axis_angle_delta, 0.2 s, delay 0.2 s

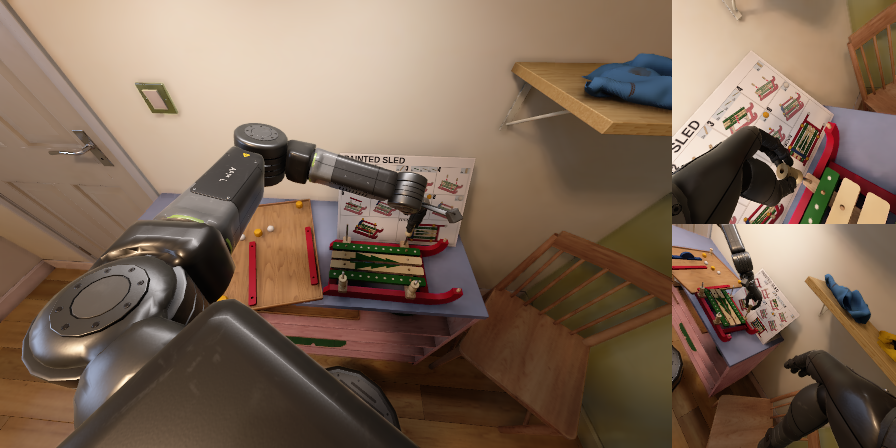R 471 -401 409, 0 0 -100, 57 82 0, 96, tips 15 -12 123, 21 106 124, 4 106 125, -13 107 122, -28 104 102. L 542 103 152, 1 -1 -100, -100 2 -1, 13, tips 15 -33 125, 24 -60 125, 6 -62 125, -10 -43 56, -22 -42 51. Base. Head 34 49. Camera 59 42 656, 54 37 -75, 57 -82 0

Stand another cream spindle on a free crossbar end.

right position: 0.0 0.0 0.0
left position: 0.0 0.0 -5.0; rotation: 0.71 0.61 -0.35 0.1; gripper: 0.0; thumb: 0.1 -1.1 -0.4; index: -0.1 0.4 -0.1; middle: 0.0 0.6 -0.2; ring: 0.0 0.0 0.0; little: 0.1 0.1 0.0
base: 0.0 0.0 0.0
head: -0.1 0.0
